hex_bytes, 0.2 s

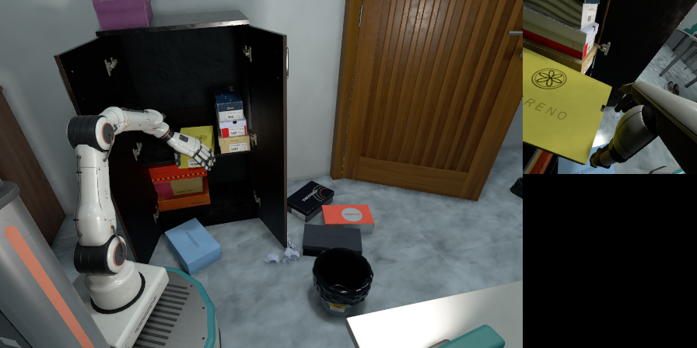R -362 783 1277, -6 98 21, 100 6 2, 130, tips 21 -2 178, 30 165 166, 6 134 178, -18 145 173, -39 142 149. Base. Camera 1315, -3 56 83, 100 5 0

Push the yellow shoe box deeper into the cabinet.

8008008008008008001308008027F67FF7A38498008008008007C48068077B3823800800800
